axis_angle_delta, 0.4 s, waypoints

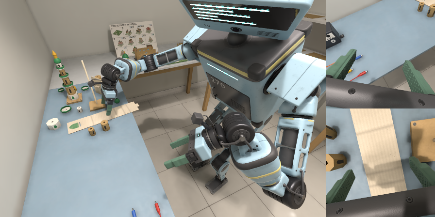R 634 -339 60, 34 -1 -94, -3 -100 0, 104. L 534 168 190, 71 -42 -56, -66 -68 -32, 89. Base. Camera 705 402 626, -39 -65 -65, -86 51 0

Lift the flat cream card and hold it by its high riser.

right position: 1.2 -0.2 -4.7; rotation: -0.31 0.12 0.94 0.5; gripper: 10.1
left position: 0.0 0.0 0.0
base: 0.0 0.0 0.0
